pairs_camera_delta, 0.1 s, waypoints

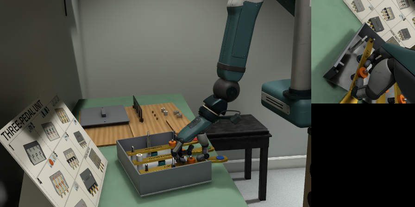R 103 173 1014, 3 96 26, -97 9 -21, 19, tips 17 23 106, 17 70 108, 7 43 74. Base. Camera 1261, -4 -96 -27

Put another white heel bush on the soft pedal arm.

position x=-2 y=-39 z=-11 rotation rx=-0.2 ry=+0.7 rz=-0.3 grip=+1 thumb thumb_x=+0 thumb_y=+0 thumb_z=+0 index index_x=+0 index_y=+1 index_z=+0 middle middle_x=+0 middle_y=+0 middle_z=-1 | base forward=+0 left=+0 turn_left=+0.0
